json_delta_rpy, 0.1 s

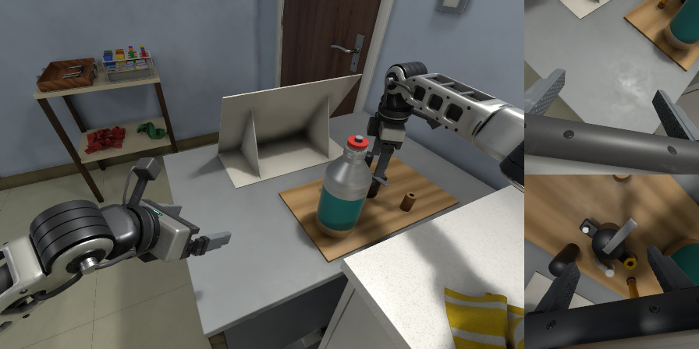R 545 -444 922, -1 -2 -100, -86 50 0, 84. L 434 14 949, 50 -54 -67, -73 -68 0, 110. Base. Head -15 40. Camera 122 -22 1310, 74 -20 -64, -26 -97 0

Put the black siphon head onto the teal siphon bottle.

{"right": {"position": {"x": 0.5, "y": -1.2, "z": -3.3}, "rotation": {"roll": 0.3, "pitch": -0.1, "yaw": -1.2}}}
